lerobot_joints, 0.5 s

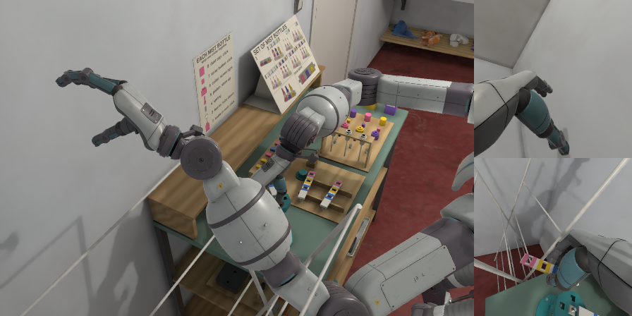R joints 109 5 -80 95 67 -66 49, 614 351 241, -19 14 -97, 68 73 -3, 20, tips 20 37 153, 33 77 154, 9 77 155. L joints 83 56 -10 88 8 -29 33, 866 667 701, 91 37 -18, -20 0 -98, 119, tips 21 14 152, 30 -130 154, 6 -130 154. Torso joints 441. Camera 232 1080 1158, 42 -63 -65, -85 -53 -4
{"right_j1.pos": 108.8, "right_j2.pos": 4.5, "right_j3.pos": -79.7, "right_j4.pos": 94.6, "right_j5.pos": 67.1, "right_j6.pos": -65.8, "right_j7.pos": 48.6, "right_grip.pos": 17, "right_thumb_x.pos": 19.9, "right_thumb_y.pos": 36.6, "right_thumb_z.pos": 153.2, "right_index_x.pos": 33.5, "right_index_y.pos": 77.4, "right_index_z.pos": 154.4, "right_middle_x.pos": 9.0, "right_middle_y.pos": 77.4, "right_middle_z.pos": 154.8, "left_j1.pos": 83.1, "left_j2.pos": 55.9, "left_j3.pos": -9.8, "left_j4.pos": 88.2, "left_j5.pos": 7.6, "left_j6.pos": -28.6, "left_j7.pos": 33.0, "left_grip.pos": 100, "left_thumb_x.pos": 21.4, "left_thumb_y.pos": 13.5, "left_thumb_z.pos": 151.9, "left_index_x.pos": 29.9, "left_index_y.pos": -129.6, "left_index_z.pos": 153.6, "left_middle_x.pos": 5.8, "left_middle_y.pos": -130.2, "left_middle_z.pos": 154.5, "t1.pos": 441.3}

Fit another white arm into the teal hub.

{"right_j1.pos": 108.4, "right_j2.pos": 7.1, "right_j3.pos": -80.1, "right_j4.pos": 101.7, "right_j5.pos": 64.3, "right_j6.pos": -68.7, "right_j7.pos": 55.5, "right_grip.pos": 5, "right_thumb_x.pos": 21.5, "right_thumb_y.pos": 51.0, "right_thumb_z.pos": 149.0, "right_index_x.pos": 32.5, "right_index_y.pos": 71.0, "right_index_z.pos": 152.6, "right_middle_x.pos": 8.7, "right_middle_y.pos": 70.1, "right_middle_z.pos": 151.7, "left_j1.pos": 83.1, "left_j2.pos": 56.0, "left_j3.pos": -9.8, "left_j4.pos": 88.2, "left_j5.pos": 7.6, "left_j6.pos": -28.6, "left_j7.pos": 33.0, "left_grip.pos": 100, "left_thumb_x.pos": 21.4, "left_thumb_y.pos": 13.5, "left_thumb_z.pos": 151.9, "left_index_x.pos": 30.0, "left_index_y.pos": -129.6, "left_index_z.pos": 153.6, "left_middle_x.pos": 5.8, "left_middle_y.pos": -130.1, "left_middle_z.pos": 154.5, "t1.pos": 441.3}
